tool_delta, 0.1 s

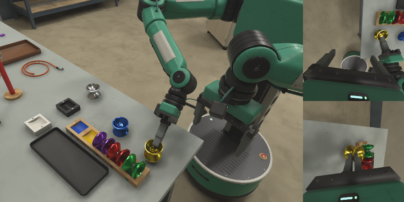R 56 515 401, -35 68 -64, -32 -73 -60, 7. L 184 370 320, 0 100 0, -66 0 75, 110. Camera 569, 5 65 76, 100 -7 0

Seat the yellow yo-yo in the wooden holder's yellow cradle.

R500523479500501502493 L499500500500500500500
